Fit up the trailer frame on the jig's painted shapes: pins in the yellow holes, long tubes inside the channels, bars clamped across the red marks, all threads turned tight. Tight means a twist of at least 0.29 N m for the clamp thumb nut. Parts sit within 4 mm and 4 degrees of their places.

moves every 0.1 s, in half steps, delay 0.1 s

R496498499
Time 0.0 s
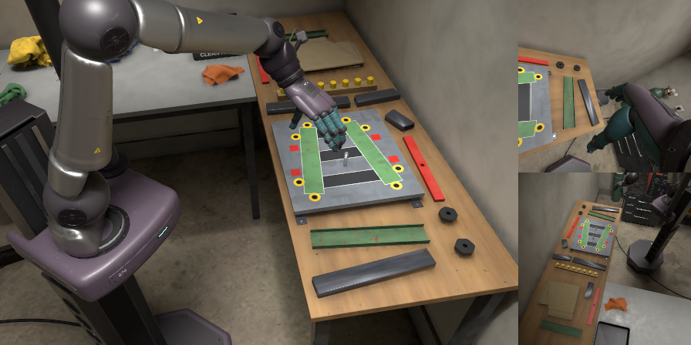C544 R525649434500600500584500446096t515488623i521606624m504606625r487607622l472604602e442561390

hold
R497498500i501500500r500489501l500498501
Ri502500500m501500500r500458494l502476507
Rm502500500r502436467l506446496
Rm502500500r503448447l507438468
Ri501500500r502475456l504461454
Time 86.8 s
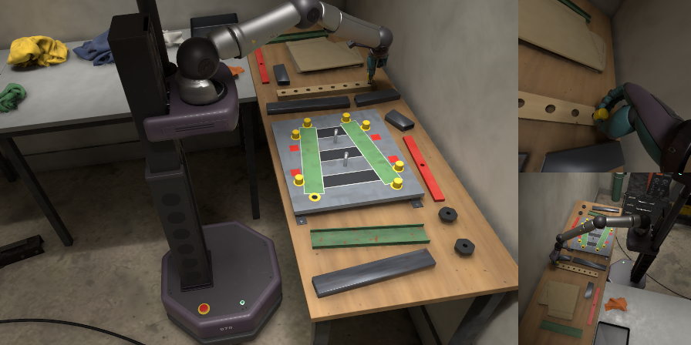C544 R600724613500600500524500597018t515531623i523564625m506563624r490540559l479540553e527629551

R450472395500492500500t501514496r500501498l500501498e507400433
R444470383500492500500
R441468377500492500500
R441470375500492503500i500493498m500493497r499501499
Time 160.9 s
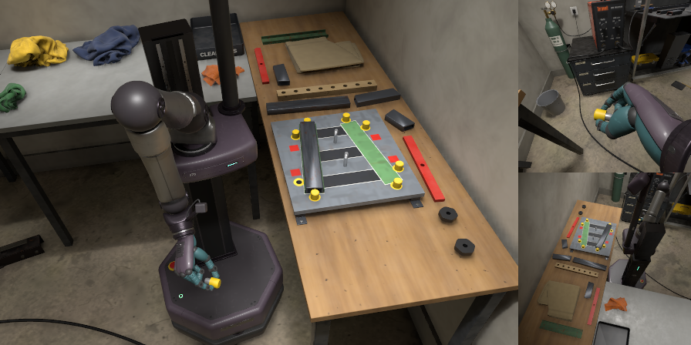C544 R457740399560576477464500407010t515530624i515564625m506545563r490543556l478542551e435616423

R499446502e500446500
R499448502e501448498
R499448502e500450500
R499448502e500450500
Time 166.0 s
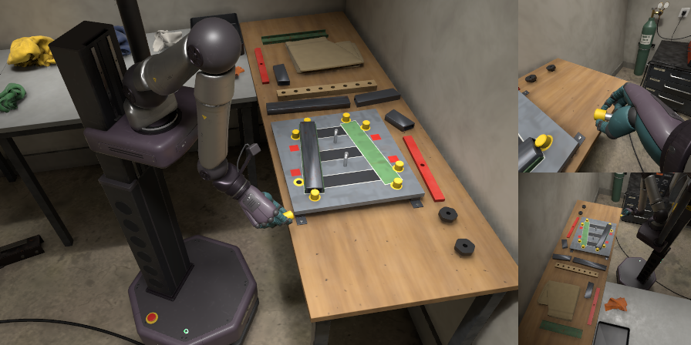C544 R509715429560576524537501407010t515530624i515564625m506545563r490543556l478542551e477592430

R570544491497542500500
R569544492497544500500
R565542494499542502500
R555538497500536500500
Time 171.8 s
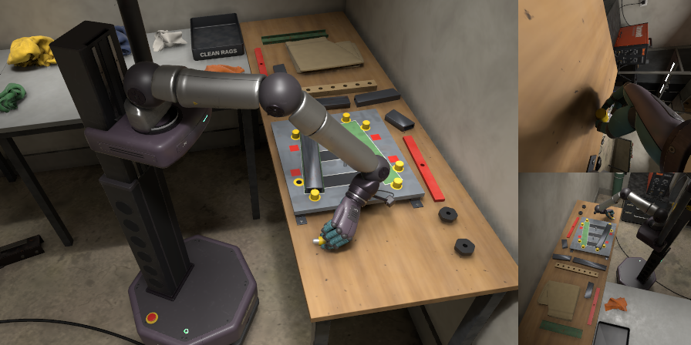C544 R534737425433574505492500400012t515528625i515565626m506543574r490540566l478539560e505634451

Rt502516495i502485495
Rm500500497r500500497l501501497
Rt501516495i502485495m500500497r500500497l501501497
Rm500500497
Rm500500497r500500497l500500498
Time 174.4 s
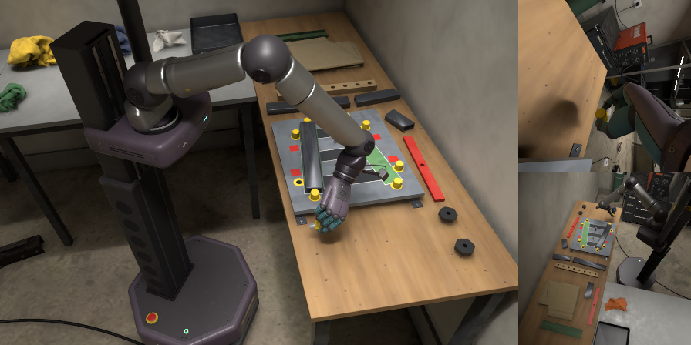C544 R531723428449586503494500400010t516530624i515564625m507545563r490542556l478542551e497607448

R473464548499500455500
R475480555499500455500
R476490560499500455500
R477494562497498453500
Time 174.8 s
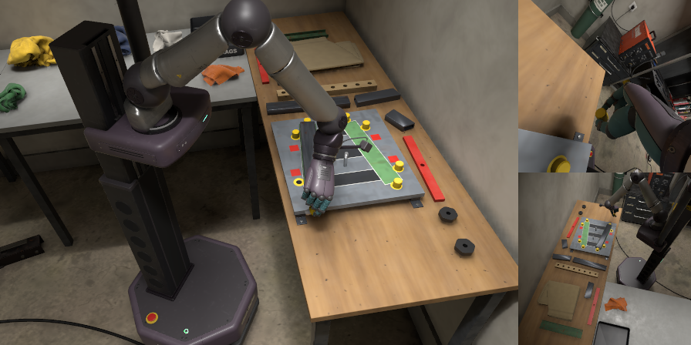C544 R527714436478598501495500400010t516530624i515564625m507545563r490542556l478542551e489590452

R477494562497498453500
R477494562497498453500
R476494560500500453500
R476496560500500453500
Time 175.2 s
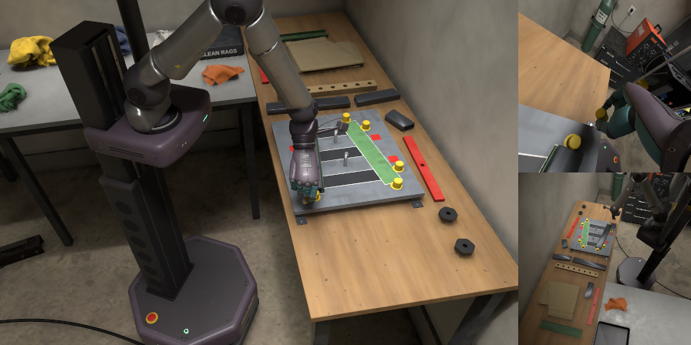C544 R525713447506600499496499400010t515530624i515564625m507545563r490542556l478542551e486582461

R476496560500500453500
R477498562499500452500
R477498562499500452500
R477498562499500452500
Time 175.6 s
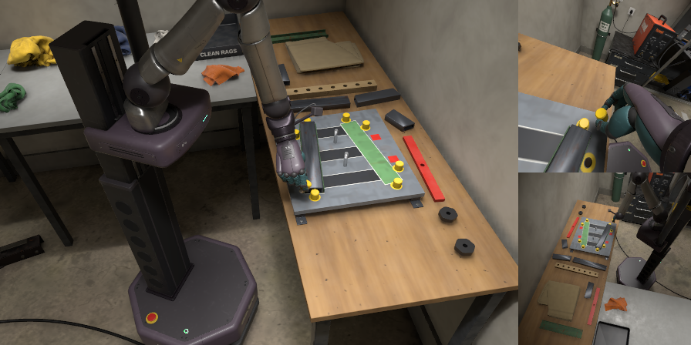C544 R522713458533594499497500400010t515530624i515564625m507545563r490542556l478542551e486581470

R478498560499498452500
R480498559499498452500
R481500554500500456500
R481502547501500462500
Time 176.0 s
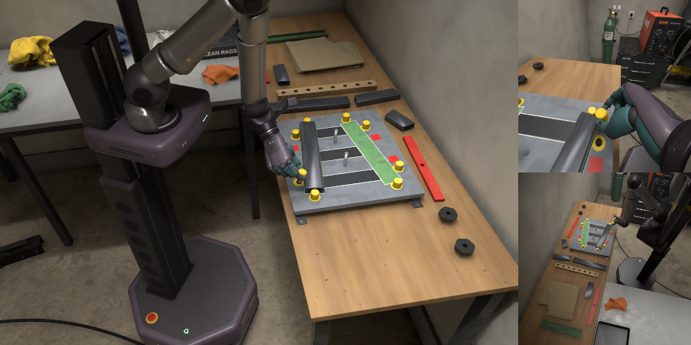C544 R520712468558581498498499400010t515530624i515564625m507545563r490542556l478542551e492587480

R485514537500500472500
R488526527500500479500
R493532515
R496528505
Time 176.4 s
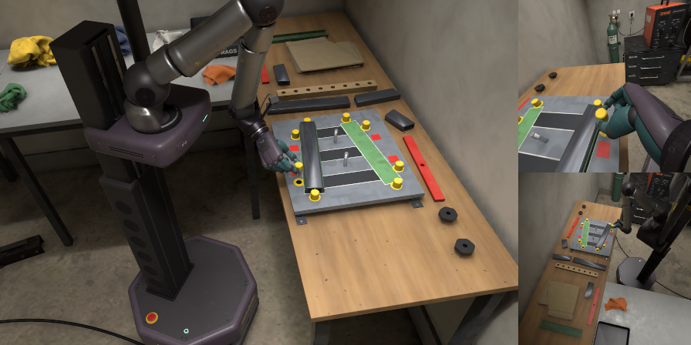C544 R518714476573569498498500400010t515530624i515564625m507545563r490542556l478542551e499598488

R496518499500500497500
hold
hold
R498498499
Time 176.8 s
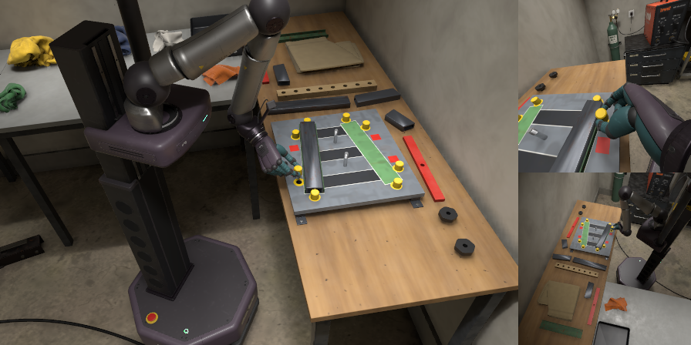C544 R518718476575566498497500400010t515530624i515564625m507545563r490542556l478542551e501604491

hold
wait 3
R498500499504500498500
R498504499
R498508499
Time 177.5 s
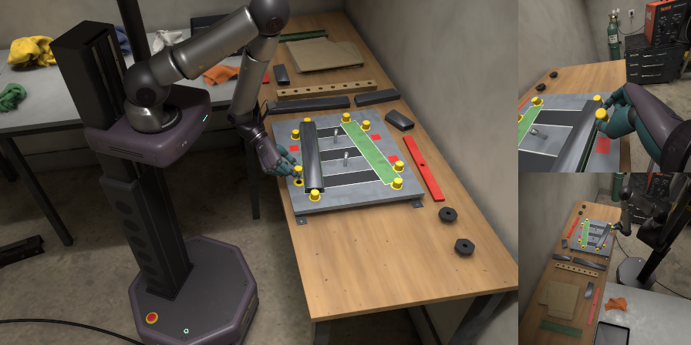C544 R518718477575566499497501400010t515530624i515564625m507545563r490542556l478542551e501604490

R496512499
R497512500
R496512499
R498512499
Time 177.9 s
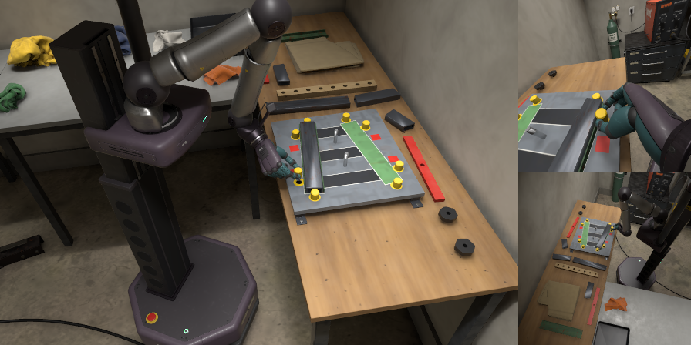C544 R518720477575566499497502400010t515530624i515564625m507545563r490542556l478542551e502606490

R498510499
R501508498
R501508498
R500510500t501516495i503485496r500501499
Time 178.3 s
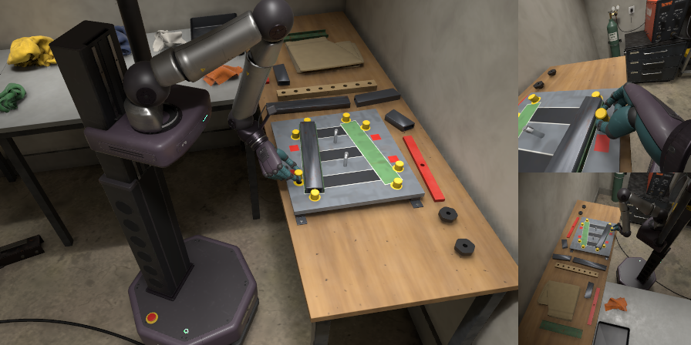C544 R518722476575566499498502400010t515530624i515564625m507545563r490542556l478542551e503608491

R498512499
R496512499
R496512499
R497514497
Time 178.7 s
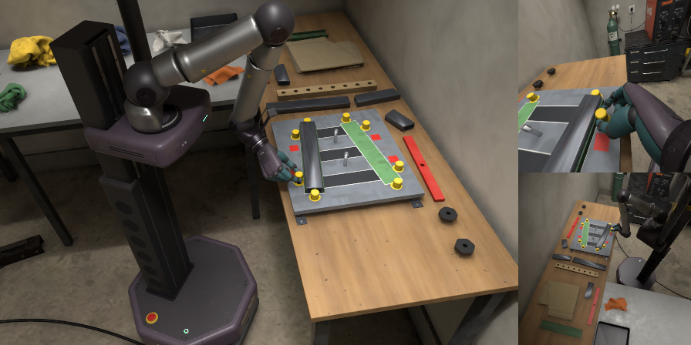C544 R518725477575566499498502400009t515530624i516564625m507545563r490543556l478542551e504610491

R498512499
R498508499
hold
hold
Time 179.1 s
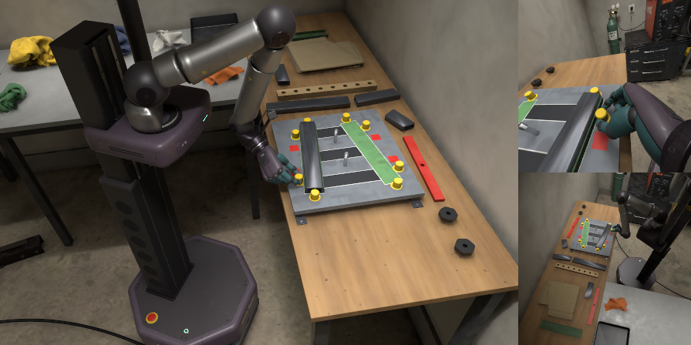C544 R518727477575566499497502400009t515530624i516564625m507545563r490543556l478542551e505613491

hold
Rt501509498i500492498
Rt500501500i500499500
Rt500498500i500502500
Rt500496500i501504500
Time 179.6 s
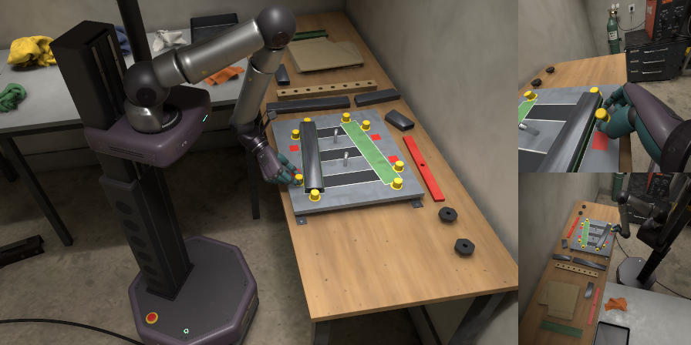C544 R518727476575566499497502400011t514529624i516565626m507545563r490543556l478542551e505613491

Rt500494500i500506500m500499502r500499502l500499501
Rt501494500i500506500m500499506r500498504l500499504
Ri499504500m500499509l500499503
Rm500499507r500499506l501499505
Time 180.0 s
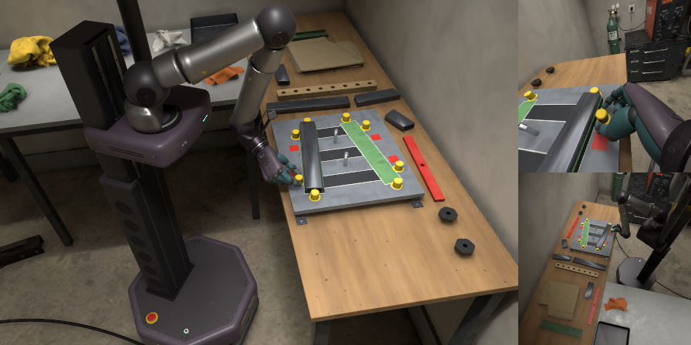C544 R518727476575566499497502400020t515523624i516571626m507543566r490542558l478541553e505613491

Ri499500500m500500505l500500503
Rm500501503r500500504l500500503
Rl500500502
Rr500500502
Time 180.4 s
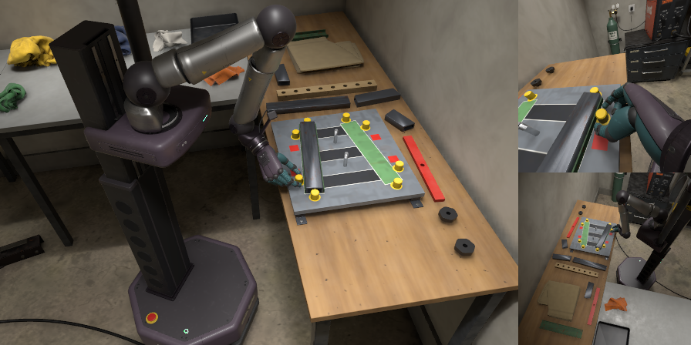C544 R518727476575566499497502400021t515522624i515572626m507543573r490541564l478540557e505613491

R498492499
R498482499l500500501
R498468499r500499501
R496456499
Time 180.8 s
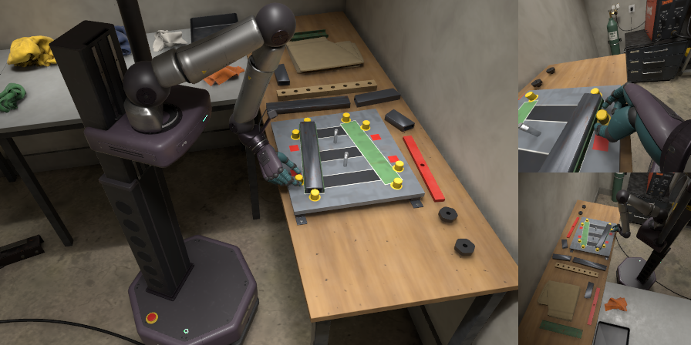C544 R518725476575566499498502400021t515522624i515572626m507544574r490541565l478540559e505612491

R497446500500498500500t500489501i500511500l501499501
R499444502500494503500t500477501i500522500
R502452504499486507500t500470500i500529499
R505466509498478514500t500476498i500522498
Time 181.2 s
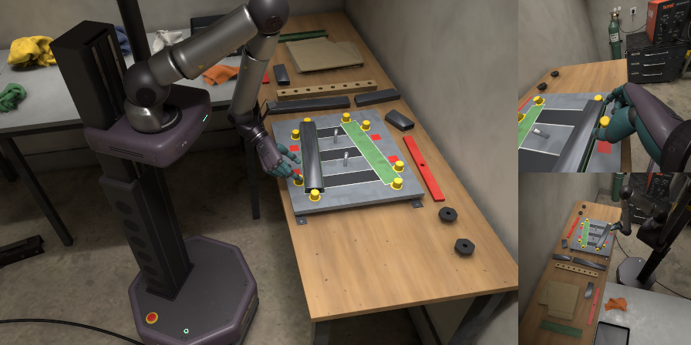C544 R519716477575567501500502400044t515507625i515588626m507544574r490540566l479539560e501603490

R508478512498470522500i500513498
R510484516497464526500
R510486516495462527500
R509486518494462526500
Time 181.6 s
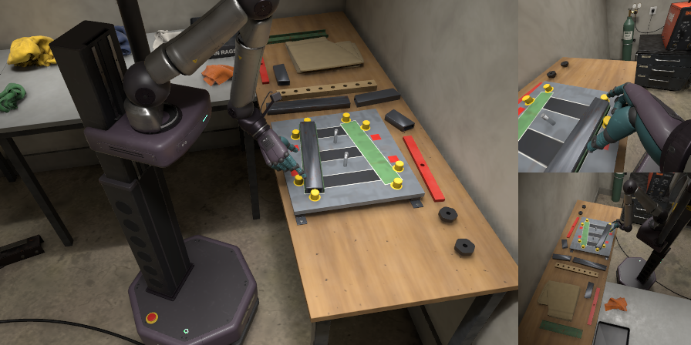C544 R520713480564576512517501402071t515488623i515605624m507544574r490540566l479539560e495592486

R510486519492462525500
R510486519491460524500
R512486520489460525500
R512486520488460524500
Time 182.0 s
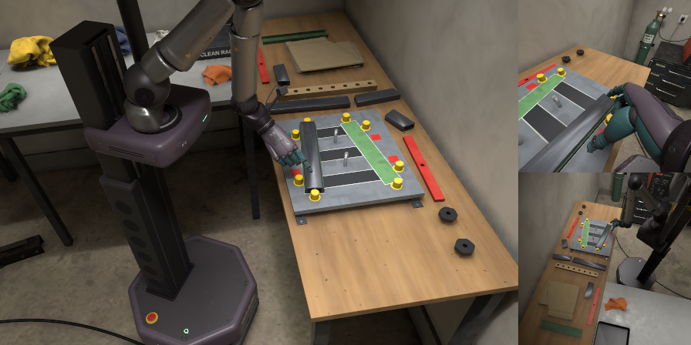C544 R521711484548585521540501408072t515488623i515606623m507544574r490540566l479539560e489583484

R512486520485462524500
R510486522485462524500
R510486522484462523500
R510486522483462520500
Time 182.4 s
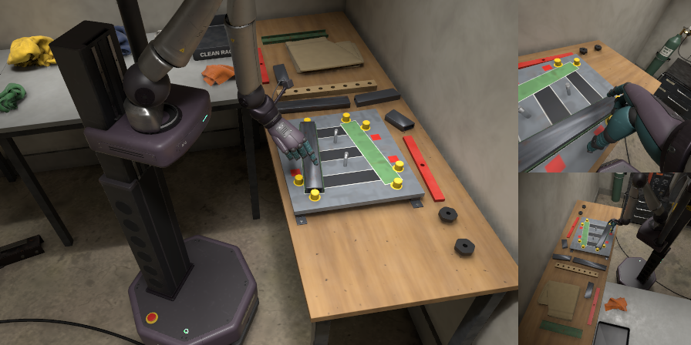C544 R523709487529593522560501420072t515488623i515606623m507544574r490540566l479539560e483577484

R509486523482462519500
R509486523480462517500
R511488525480460517500
R511488525479460516500
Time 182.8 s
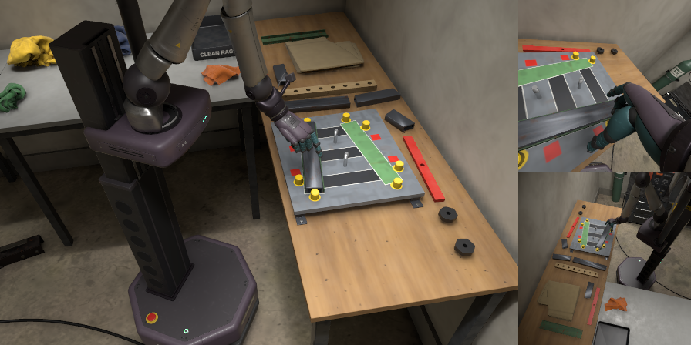C544 R525707491514598517576500436072t515488623i515606623m507544574r490540566l479539560e477572488

R509488523477462515500
R508488522477464512500
R505490519481470510500
R504494514486478507500
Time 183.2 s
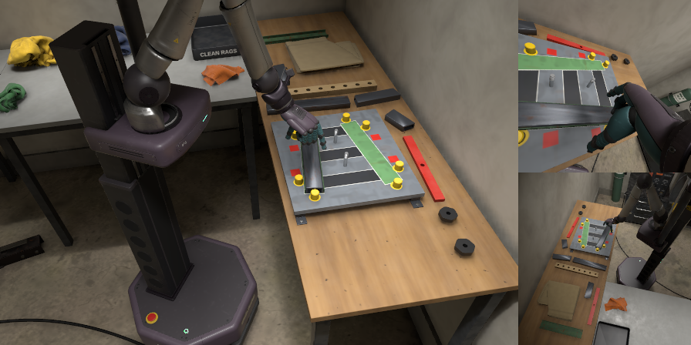C544 R526706495503600505589500454072t515488623i515606623m507544574r490540566l479539560e473571494

R502496507492486504500
hold
R497498500
hold
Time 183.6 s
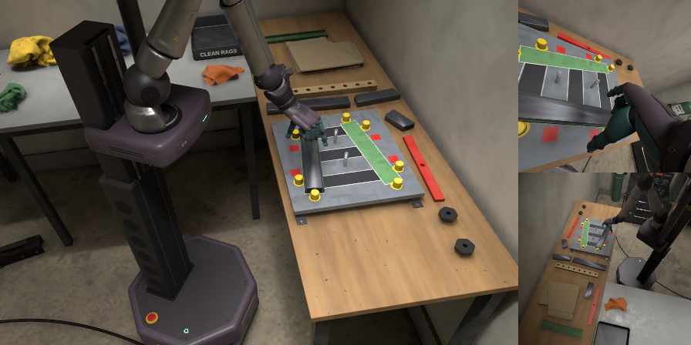C544 R527705496500600500593500462072t515488623i515606623m507544574r490540566l479539560e472570496

hold
hold
hold
R498498499
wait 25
Ri501500500m499500501
Ri503500501m499500510
Ri505500501m498511533
Ri507500501m499540547
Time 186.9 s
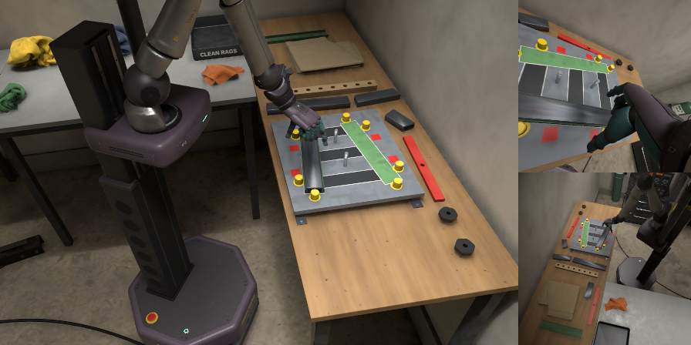C544 R527705497500600500593500462072t515488623i516606623m506544576r490540566l479539560e472570496

Ri506500501m500555539
Rm502550519
Rm502529503
Rm501512500
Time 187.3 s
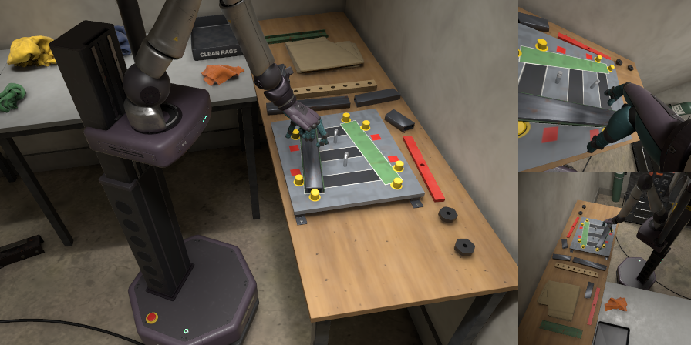C544 R527705497500600500593500462096t515488623i523605625m505594626r490540566l479539560e472570496

hold
Rm500502500 B501502502
B506507507
B512515516
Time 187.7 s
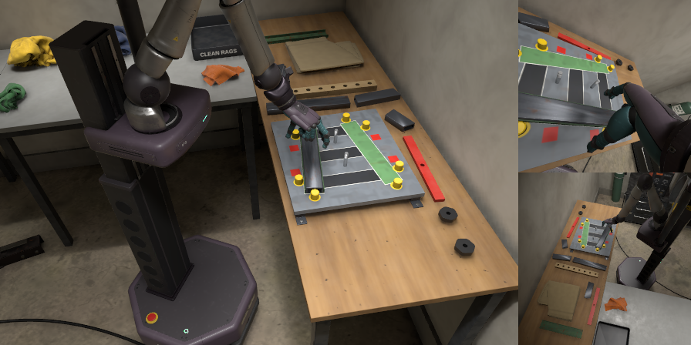C544 R527705497500600500593500462096t515488623i523604625m506606626r490540566l479539560e472570497

B519524525
B525533534
B530540541
B534546547
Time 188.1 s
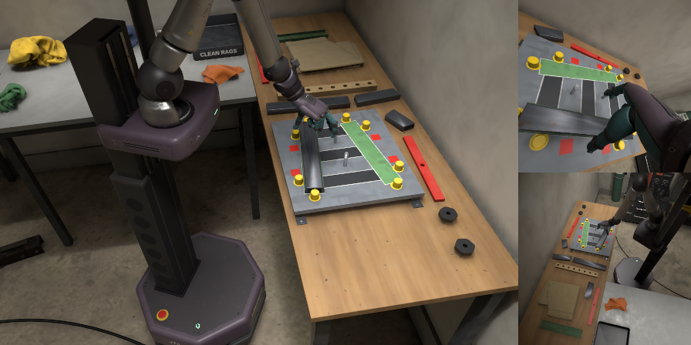C544 R535705511500600501595500469096t515488623i523604625m506606625r490540566l479539560e481570507

B536550551
B538553555
B539555556
B540555556
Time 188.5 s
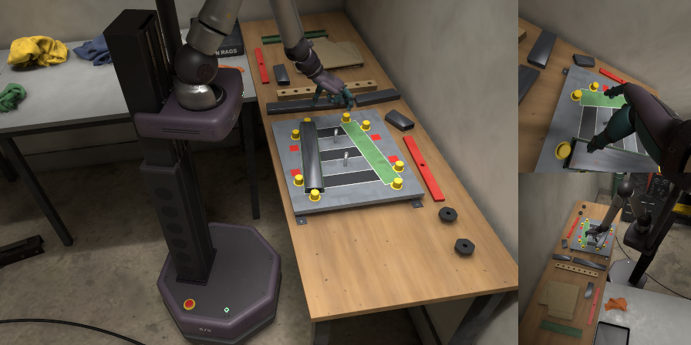C544 R552705544500600500599500483096t515488623i523604625m506606625r490540566l479539560e499570532

B539553555
B537550552
B533546548
B529540542
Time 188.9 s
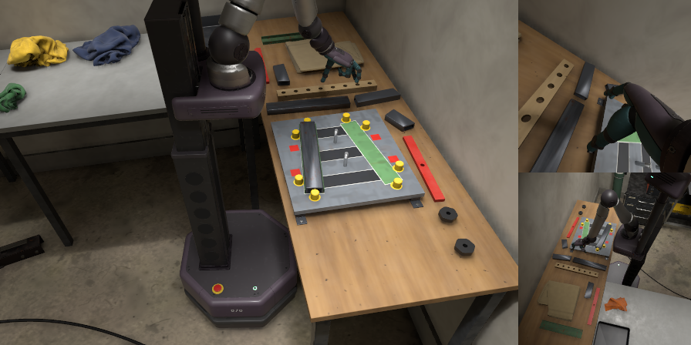C544 R564705583500600500600500500096t515488623i524604625m506606625r490540566l479539560e513570562

B525533535
B519525526
B513517517
B506508508
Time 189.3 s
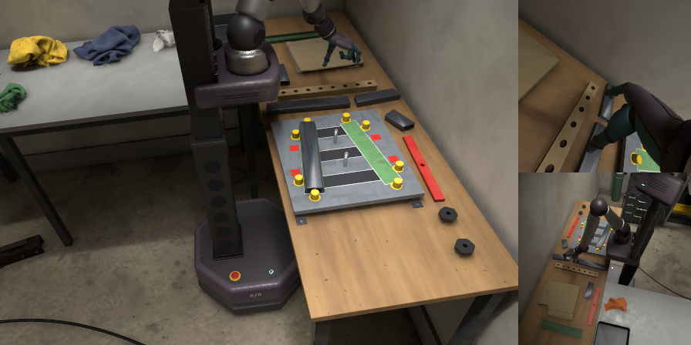C544 R568705609500600500599500510096t515488623i524604625m506606625r490540566l479539560e520570582

hold
hold
R495502509500496500500t500508501i500492500m500492500 B500500500
R491506529500490500500t500511501i500488500m500488500
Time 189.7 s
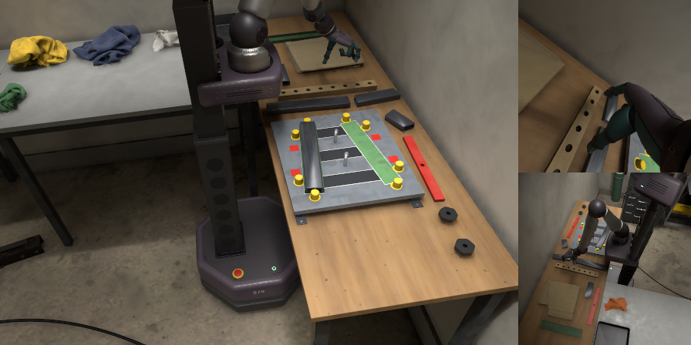C544 R568705612500600500599500512096t515488623i524604625m506606625r490540566l479539560e521570585

R482510558500478500500t500513501i500488500m500488500
R474512580500468500500t500505500i500496500m500495500
R466514602500460500500t500504500i500498500m500495500
R463516615500456500500t500505500i500497500m500498500
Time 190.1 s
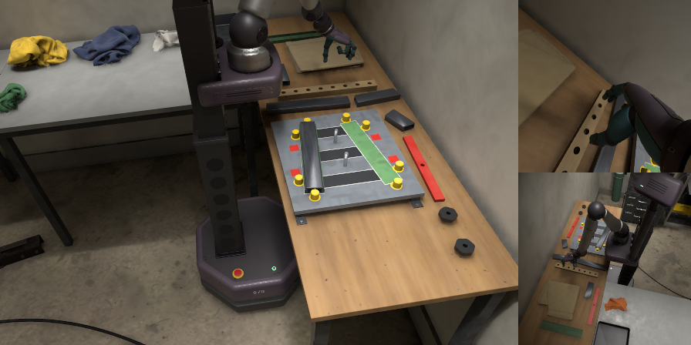C544 R566707620500600500597500522077t515501624i523592625m506594625r490540566l479539560e521572588

R461518621500454500500t500502500i500499500m500497500
R461518624501452498500m500499500
R461516624503452500500
R461516624503452500500
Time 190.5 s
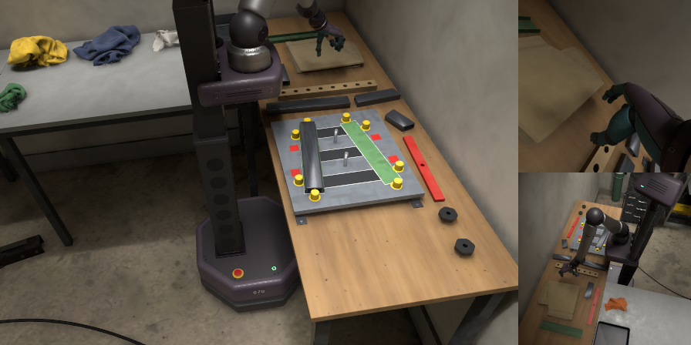C544 R560710641500600499588500548073t515503624i523591625m506591625r490540566l479539560e520577596

R461518624502454501500
R461518624500454500500
R461518624501454498500
R461516624501452498500
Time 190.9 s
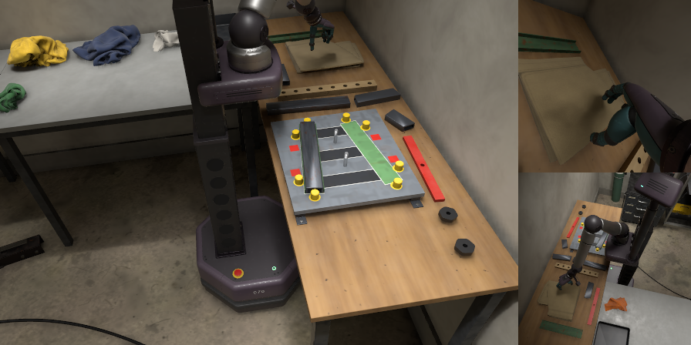C544 R554713663500600499571501570073t515503624i523591625m506591625r490540566l479539560e519583604

R461516624503452500500
R461516624503452500500
R463518623502452501500
R461518624500452500500
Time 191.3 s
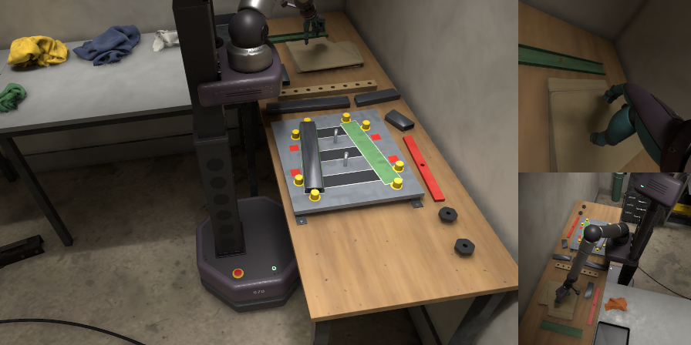C544 R547717685500600500548500588073t515503624i523591625m506591625r490540566l479539560e517592613

R461518624501454498500
R461516624501454498500e479590553
R463516623503454500500e483604551
R463518623502454501500
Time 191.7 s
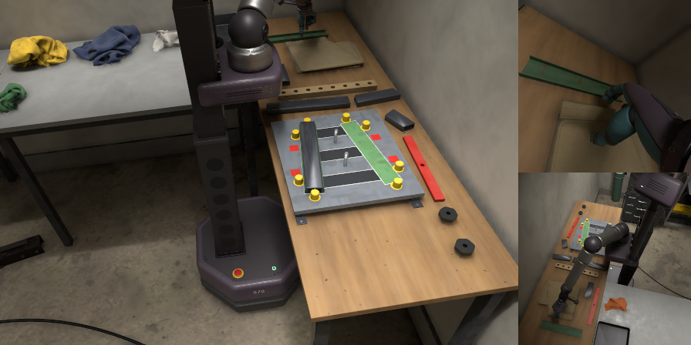C544 R540720707500600499521501598073t515503624i523591625m506591625r490540566l479539560e513606622

R466520610502458501500
R469522596503462500500
R476526569503472500500
R485530542503484500500
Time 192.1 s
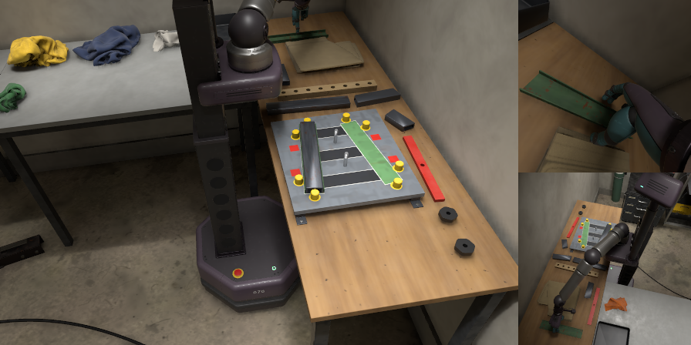C544 R534724727500600499495501600073t515503624i523591625m506591625r490540566l479539560e511627629

R493524518
hold
hold
R497498497500498500500
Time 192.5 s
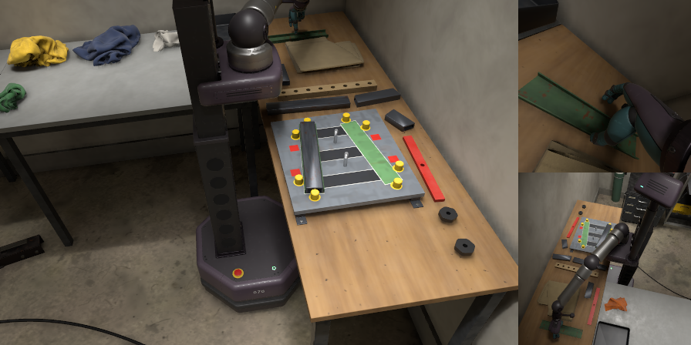C544 R533729733500600500488500599073t515503624i523591625m506591625r490540566l479539560e512640630

hold
hold
hold
hold
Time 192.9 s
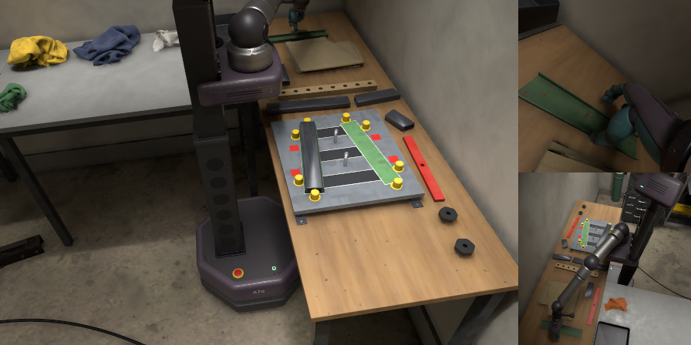C544 R532729733500600500487500599073t515503624i523591625m506591625r490540566l479539560e512640630

hold
hold
R500496497
hold
hold
R498496496
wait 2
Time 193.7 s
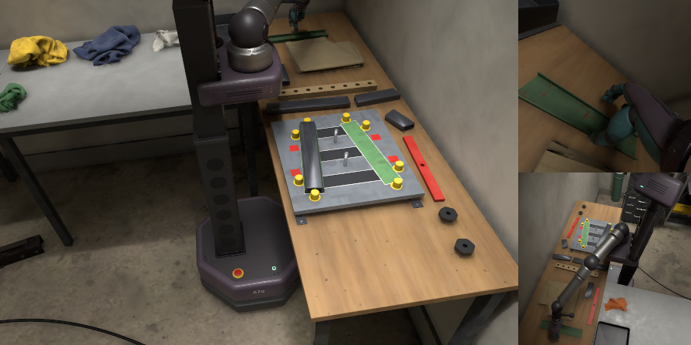C544 R533728733500600500487500599073t515503624i523591625m506591625r490540566l479539560e512641630

R498504490t500502500i500499500m500499500
R500514484500502500500t500508500i500496500m500496499r500500499l500500499
R502528486t500504500i500498500m500498500r500501500
R501540490t500499500l500500501
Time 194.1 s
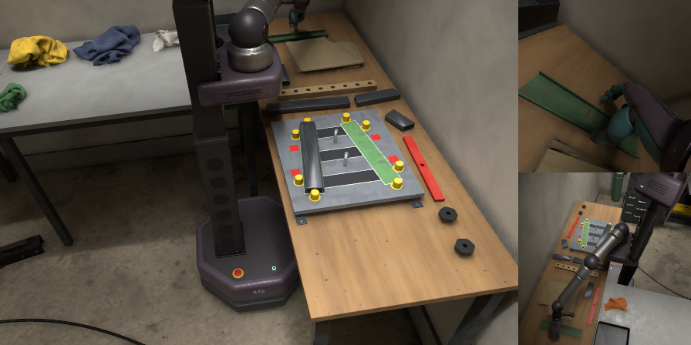C544 R533730732500600500487500599067t515507624i523589625m506589625r490540566l479539559e512640630

R500542494r500500501l500500501
R498532496
R498518496t500499500
hold
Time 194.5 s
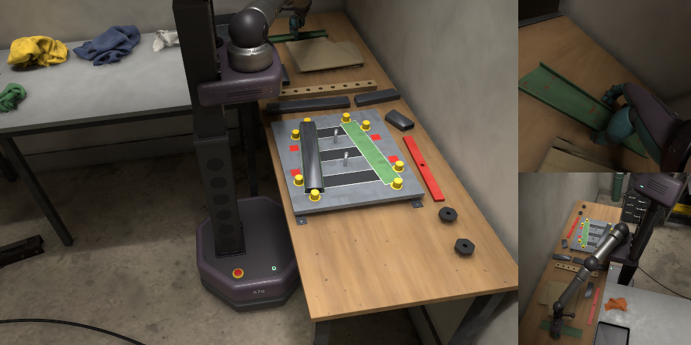C544 R533737732500600499488500599069t515505624i523589625m506589625r490540566l479539560e512645630

R498500496503500500500
Rt500506500i500494500m500494500
Rt500512500i500488500m500488500
Ri500488500m500488500
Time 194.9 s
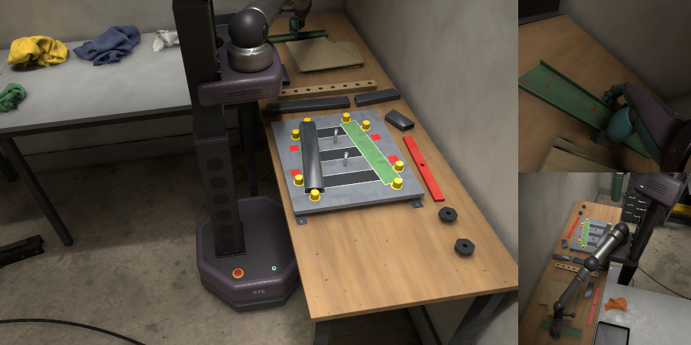C544 R533737732500600500487500599064t515507624i523586625m506586625r490540566l479539560e513646630

Rt500505500i500498500m500493500
Rt501515498i499494499m500495498r500500498l500500498
R498496496t502533493i499486498m500487496r500500497
Rt504545487i498478496m499480494l501500497
R498488499m499480494r500500497l501501497
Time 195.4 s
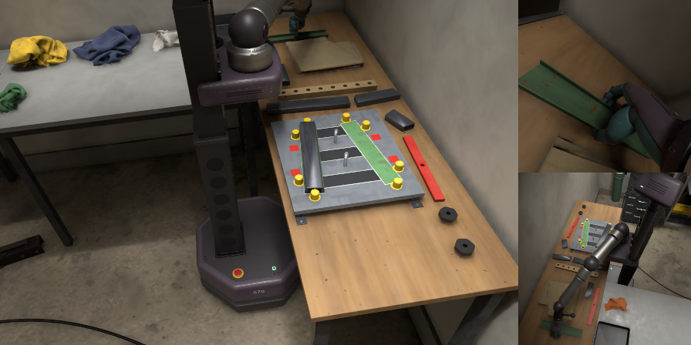C544 R533738732500600500487500599054t515512624i523581625m506581625r490540565l479539559e513646630

R498480499t504546485i498475495m499476493r500500497
R498468499l501500498
R498454496t504545485r500500497l500500498
R500438484500502500500t504544486i499476495m500478493l500500498
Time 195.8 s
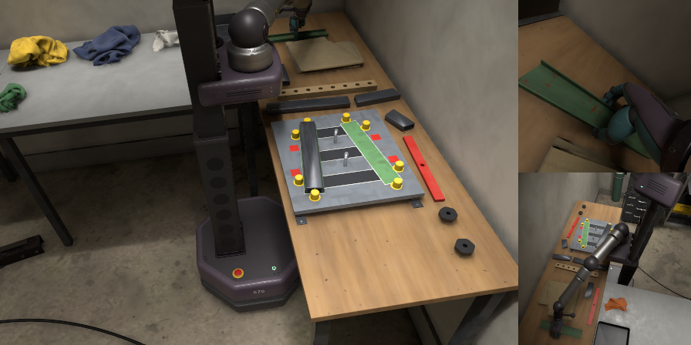C544 R533736732500600500487500599052t515513625i523580625m506580625r491540562l479540556e513644630

R504426470500506500500t503541488i499478496m500480494r500500497l500500498
R508436450500508500500t503538490i499480497m499481495r500501497l500501498
R511458437500510500500t502535491i498481497m499482496l500501498
R511480428500512500500t502533492i498482497m499483496r499501498
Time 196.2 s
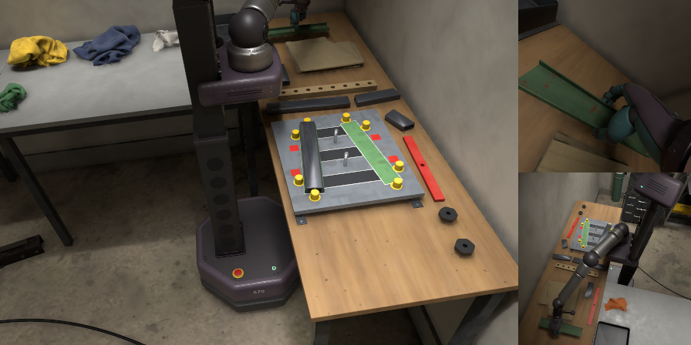C544 R534726728500600501490499600053t515513625i524580625m507580625r491540558l479540553e513629629

R512486427500514500500t502532493i498483497m499484496r499501499l500501499
R514488415498516499500t502531493e522430471
R518488400498518499500r500502499l500501499e533428460
R522488383500520500500e555428444
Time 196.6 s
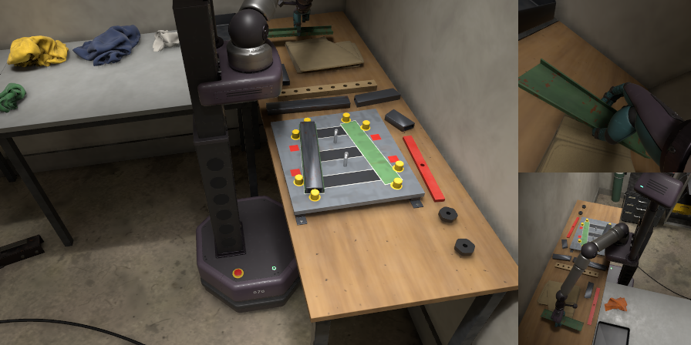C544 R536724716500600501498499600053t515513625i523581625m506581626r490541557l478541551e518614624

R524488372499522502500t502535491i499481497m500482495e577432426
R525488364499524502500t503537491i499480497
R523488363499524502500t503537490i499480496m500481494
R523488363500524500500e597472396
